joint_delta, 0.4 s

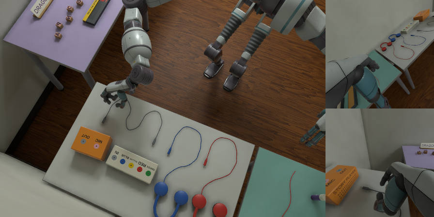R joints 108 41 -73 92 29 -92 132, 949 -266 822, 53 15 -84, 26 -97 -1, 13, tips 24 34 133, 26 81 135, 9 54 93. L joints 30 68 46 123 77 -99 16, 532 553 1002, 0 0 -100, -100 0 0, 119, tips 21 13 152, 30 -130 154, 6 -130 154. Torso joints 270. Base. Camera 1167 222 2106, -26 -20 -94, -61 79 0

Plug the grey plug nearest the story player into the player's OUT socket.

R480493489457461522554498t500502500i501500500m500500500 L500500501500501499500500 B500500500
